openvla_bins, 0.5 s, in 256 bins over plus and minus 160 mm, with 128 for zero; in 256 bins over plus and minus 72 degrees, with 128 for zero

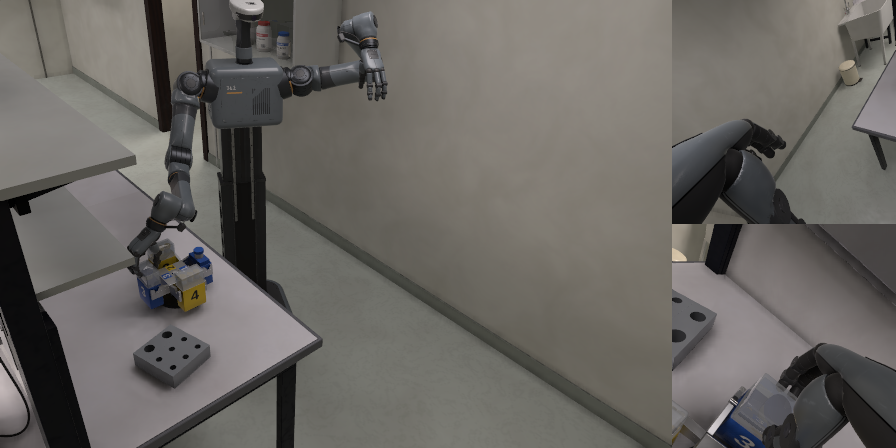R -610 144 1743, -6 85 52, -71 33 -62, 41, tips 17 17 124, 26 74 125, 6 73 125, -14 43 56. L 107 -454 1840, -6 85 53, -32 -52 79, 96, tips 17 13 122, 29 -106 123, 6 -107 125, -18 -107 121. Base. Camera 1238, 6 -85 -53

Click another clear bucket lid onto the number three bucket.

127 137 134 128 128 128 67 128 129 128 128 127 128 128 128 128 128 128 128 128 128 128 128 128 128 255 128 128 128 128 128 128 128 128 128 128 128 128 128 128 128
